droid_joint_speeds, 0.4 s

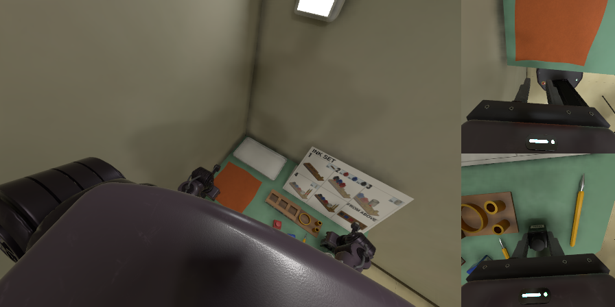R joints -9 -7 33 81 1 -69 -24, 318 -386 34, 1 0 -100, -20 -98 0, 37. L joints -35 1 -2 115 -3 -81 -6, 270 214 141, 0 0 -100, -20 -98 0, 32. Torso joints 945. Base. Camera 114 28 881, 47 22 -85, 42 -91 0

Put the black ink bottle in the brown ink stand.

[-0.08, -0.05, -0.02, 0.32, 0.00, -0.22, 0.01, 0.77, 0.00, 0.00, 0.00, 0.00, 0.00, 0.00, 0.00, 0.71, 0.000, 0.000, 0.000, 0.000]
